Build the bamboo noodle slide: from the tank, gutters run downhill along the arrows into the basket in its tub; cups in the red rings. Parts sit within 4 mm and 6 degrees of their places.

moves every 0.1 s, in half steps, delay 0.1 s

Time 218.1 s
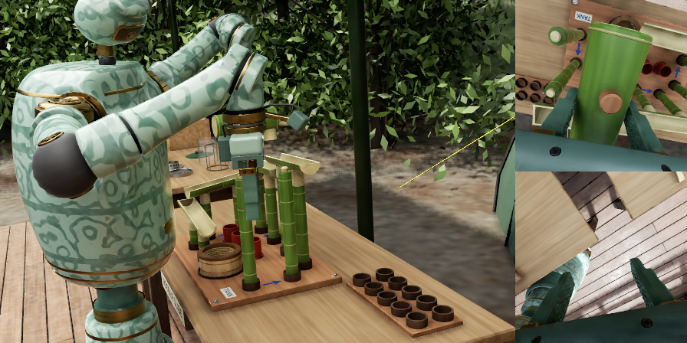C514 R491578491500600500498500400070e427548467 L485568638500600501467499594055e473509710

L513506463
L518512446
L521514441
L521518444498500501500
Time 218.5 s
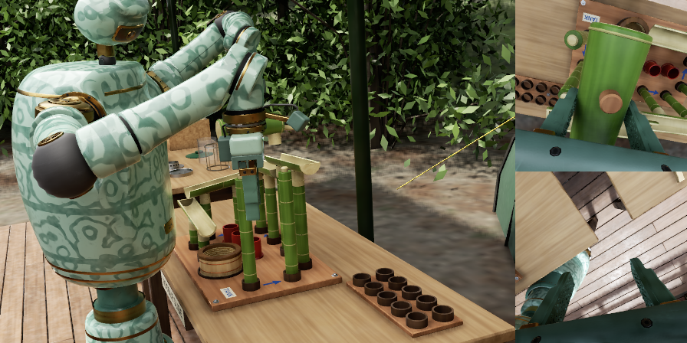C514 R491578491500600500498500400070e427548467 L489570628500600501467499594055e480506699

L519520448
L515524456
L512528467
L506532482
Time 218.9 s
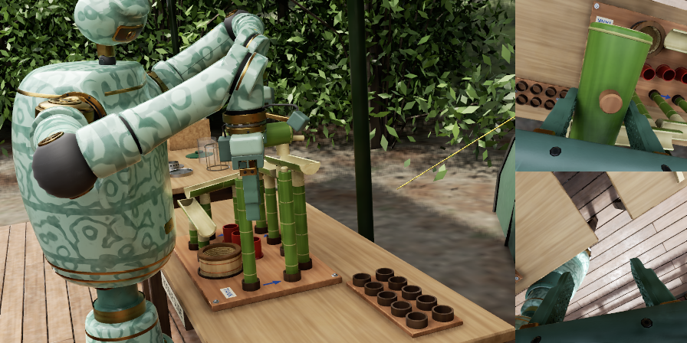C514 R491578491500600500498500400070e427547467 L493577618499600501467499594055e486508690

L502534493
L500530500
L498526501
L498522501
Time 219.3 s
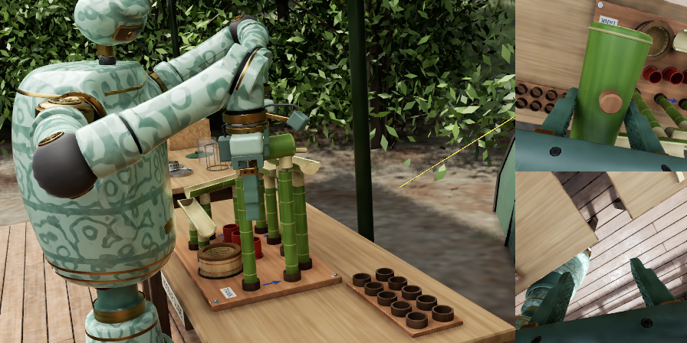C514 R491578491500600500498500400070e427548467 L493583618499600500467499594055e489512688

L500516500
L500510500
hold
hold
